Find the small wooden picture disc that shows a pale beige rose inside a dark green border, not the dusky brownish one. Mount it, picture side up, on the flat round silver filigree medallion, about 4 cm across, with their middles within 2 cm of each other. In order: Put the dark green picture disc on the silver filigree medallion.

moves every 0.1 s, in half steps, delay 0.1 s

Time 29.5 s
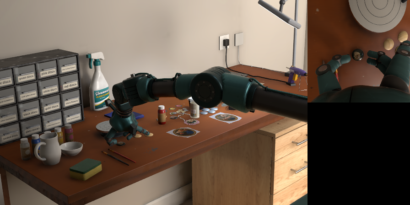C517 R459669679484589543577484562040t500470628i535600631m512528631r488529631l465603629

R513436493492494510500
R521418487491494513500
R527416477489492515500
R537424473489492515500
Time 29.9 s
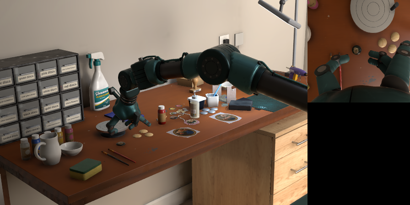C517 R462657677477589538576492565045t500467628i535600631m512531631r488531631l465603629

R545428466487492515500
R542442467488494511500
R531460476492496508500
R517480486495496505500
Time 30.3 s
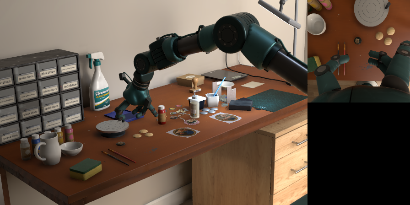C517 R469644671467589531573503568046t500467628i535600631m512531631r488531631l465603629

R509492496
hold
hold
hold
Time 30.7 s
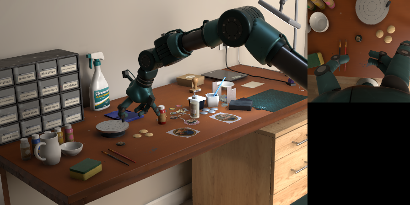C517 R471642670465589529572506569046t500467628i535600631m512531631r488531631l465603629

R500500500
hold
hold
hold
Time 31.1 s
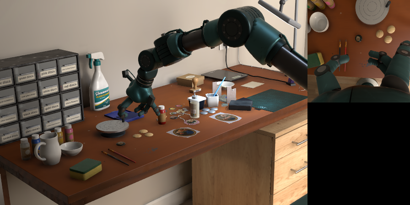C517 R471642670465589529572506569046t500467628i535600631m512531631r488531631l465603629

hold
hold
hold
hold
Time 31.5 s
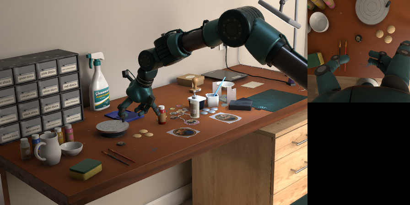C517 R471642670465589529572506569046t500467628i535600631m512531631r488531631l465603629

done
